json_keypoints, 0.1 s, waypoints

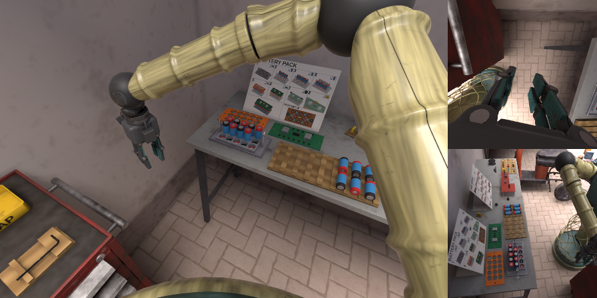R 543 343 190, 1 -1 -100, 84 -54 1, 36. Base. Camera 129 16 667, 71 16 -68, 21 -98 0
{"arm": {"points": [542.5, 343.4, 309.7, 519.6, 357.8, 189.5, 566.8, 327.6, 189.9]}, "base": [0.0, 0.0, 0.000]}

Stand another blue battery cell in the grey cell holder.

{"arm": {"points": [543.4, 344.8, 308.2, 520.6, 359.0, 187.9, 567.7, 328.7, 188.4]}, "base": [0.4, 0.0, -0.011]}
